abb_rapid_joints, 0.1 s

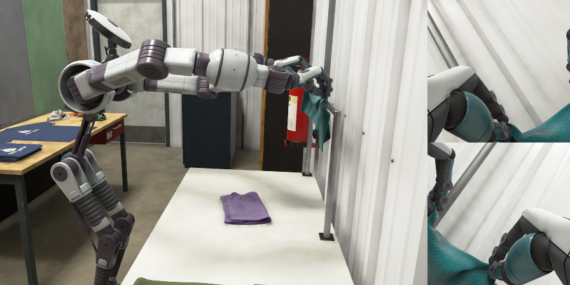R joints 134 33 -132 55 49 21 72, 1082 -242 1300, 63 39 -67, 58 34 74, 0, tips 27 49 155, 32 68 156, 5 58 153. L joints 105 11 -65 71 4 -61 63, 1037 -65 1331, 74 1 -68, -68 -1 -74, 0, tips 26 -44 155, 31 -65 155, 6 -59 151. Torso joints 488. Base. Camera 855 -1807 1502, -13 96 -26, 99 14 0
T_ROB_R: MoveAbsJ [134.3,32.8,-131.9,54.7,48.9,20.5,71.6], vmax, fine, tool0;
T_ROB_R: g_MoveTo 0.0;
T_ROB_R: Set_thumb [26.9,48.7,154.7];
T_ROB_R: Set_index [32.3,68.1,156.4];
T_ROB_R: Set_middle [5.1,58.1,152.7];
T_ROB_L: MoveAbsJ [105.2,11.4,-64.8,71.4,3.8,-61.2,63.3], vmax, fine, tool0;
T_ROB_L: g_MoveTo 0.0;
T_ROB_L: Set_thumb [26.4,-44.3,154.9];
T_ROB_L: Set_index [31.0,-64.7,155.2];
T_ROB_L: Set_middle [5.8,-58.6,151.2];
Set_torso [487.7];
Set_base [0.0,0.0,0.0];

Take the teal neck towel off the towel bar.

T_ROB_R: MoveAbsJ [134.5,34.0,-132.2,54.7,48.2,20.5,71.8], vmax, fine, tool0;
T_ROB_R: Set_thumb [26.6,87.2,136.5];
T_ROB_R: Set_index [27.9,39.5,143.3];
T_ROB_R: Set_middle [6.5,51.0,148.6];
T_ROB_L: MoveAbsJ [105.6,11.0,-65.7,71.1,3.9,-61.3,64.0], vmax, fine, tool0;
T_ROB_L: Set_thumb [26.1,-83.5,137.7];
T_ROB_L: Set_index [28.7,-41.5,143.8];
T_ROB_L: Set_middle [6.7,-54.8,149.4];
Set_torso [488.9];
Set_base [0.0,-0.2,0.0];
